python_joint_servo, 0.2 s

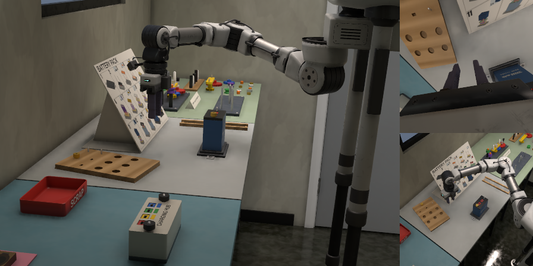R joints 44 102 -85 105 -77 92 73, 718 85 141, -1 0 -100, -19 -98 0, 32. Torso joints 589. Base. Camera 381 1662 548, 12 -95 -28, -99 -14 4
arm.servo_j([0.760, 1.779, -1.486, 1.826, -1.339, 1.600, 1.271])
arm.gripper.move(0.032)
torso.move(0.589)
base.move(0.000, 0.000, 0.000)

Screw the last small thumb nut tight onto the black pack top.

arm.servo_j([0.606, 1.734, -1.532, 1.601, -1.403, 1.601, 0.886])
